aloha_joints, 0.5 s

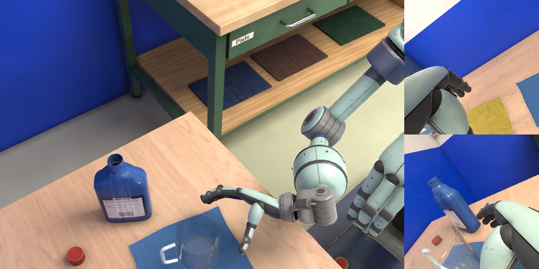R joints 34 16 -36 94 141 94 -36, 669 -257 104, 91 -14 -40, -15 -99 0, 96, tips 16 -27 115, 21 120 115, 4 120 117, -13 121 113. L joints 119 10 -82 72 -100 94 -119, 592 -19 437, 0 0 -100, -100 0 0, 96, tips 15 12 123, 21 -106 124, 4 -106 125, -13 -107 122. Torso joints 178. Camera 998 69 953, -42 -49 -76, -76 65 0
[2.074, 0.173, -1.426, 1.261, -1.754, 1.637, -2.071, 1.00, 0.015, 0.012, 0.123, 0.021, -0.106, 0.124, 0.004, -0.106, 0.125, -0.013, -0.107, 0.122, 0.585, 0.272, -0.632, 1.643, 2.458, 1.640, -0.623, 1.00, 0.016, -0.027, 0.115, 0.021, 0.120, 0.115, 0.004, 0.120, 0.117, -0.013, 0.121, 0.113, 0.178]

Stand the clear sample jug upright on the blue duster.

[2.075, 0.173, -1.426, 1.260, -1.753, 1.637, -2.071, 1.00, 0.015, 0.012, 0.123, 0.021, -0.106, 0.124, 0.004, -0.106, 0.125, -0.013, -0.107, 0.122, 0.561, 0.252, -0.590, 1.741, 2.424, 1.685, -0.711, 1.00, 0.016, -0.027, 0.114, 0.021, 0.121, 0.115, 0.004, 0.120, 0.117, -0.013, 0.121, 0.113, 0.178]
